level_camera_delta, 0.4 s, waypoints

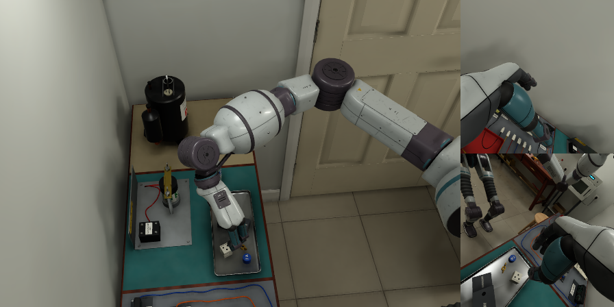R -15 1097 630, 0 100 0, 48 0 -88, 43, tips 21 26 153, 34 90 154, 9 90 154. L -1 834 147, -48 44 76, 79 -17 60, 119, tips 21 13 152, 30 -130 154, 6 -130 154. Base. Camera 1259, -1 77 63, 100 1 0

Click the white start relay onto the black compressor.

R489599517500500500501t500500500i500500500m500500500 L500500500 B500500500
